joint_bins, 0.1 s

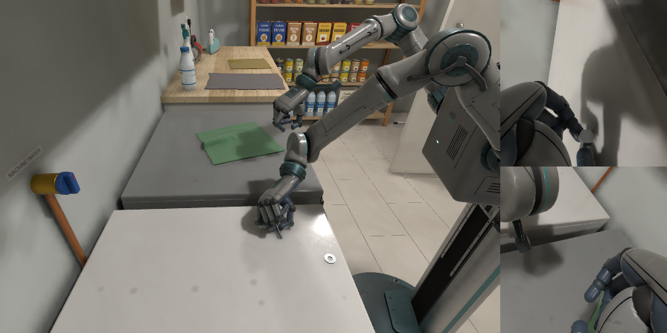R joints 141 26 44 98 -41 -41 20, 570 -20 115, 0 0 -100, 77 64 0, 8, tips 17 29 104, 18 67 105, 7 36 87, -9 32 78, -18 32 70. L joints 137 -10 5 96 -50 -68 98, 561 290 2, -30 58 -76, -83 -55 -9, 0, tips 17 -35 104, 20 -57 104, 7 -32 70, -8 -29 64, -18 -31 57. Torso joints 691. Camera 557 735 488, 14 -82 -56, -98 -18 1

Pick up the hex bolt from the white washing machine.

128 128 128 128 128 128 128 21 128 128 128 128 128 128 128 128 128 128 128 128 128 128 128 128 128 128 128 128 128 128 32 128 131 128 128 126 128 128 127 130 128 128 130 128 128 131 128
